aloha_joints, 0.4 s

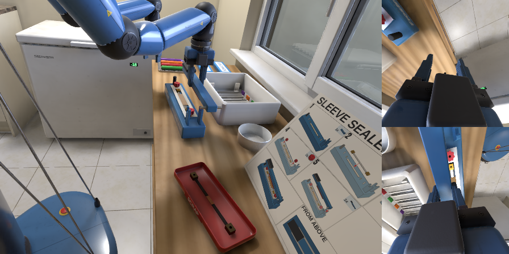R joints -16 30 74 0 -104 126, 591 -71 943, 0 -1 -100, -94 35 0, 32. L joints 9 27 75 0 -102 -160, 592 295 922, 0 0 -100, -48 88 0, 60. Torso joints 759. Base. Camera 114 -689 1255, 52 66 -54, 83 -55 11
[0.152, 0.473, 1.305, -0.003, -1.775, -2.795, 0.64, -0.279, 0.523, 1.289, -0.007, -1.813, 2.202, 0.34, 0.759, 0.000, 0.000, 0.000]

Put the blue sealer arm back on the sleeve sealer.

[0.152, 0.472, 1.307, -0.003, -1.776, -2.794, 0.64, -0.402, 0.610, 1.128, -0.002, -1.736, 2.307, 0.00, 0.759, 0.000, 0.000, 0.001]
